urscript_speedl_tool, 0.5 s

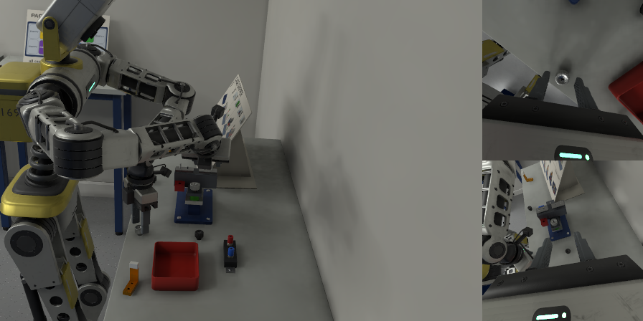R -36 572 1222, 3 67 74, 100 0 -4, 44. L -207 789 1251, 0 100 0, 56 0 -83, 48. Base. Camera 821, 4 42 91, 100 -8 0

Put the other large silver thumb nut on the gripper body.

speedl(in_tool([0.000, 0.000, 0.000, 0.00, 0.00, 0.00]), a=5) # right
rq_move(154) # right
speedl(in_tool([0.001, 0.000, 0.018, 0.00, 0.00, 0.00]), a=5) # left
rq_move(143) # left
set_base([0.000, 0.000, 0.000])
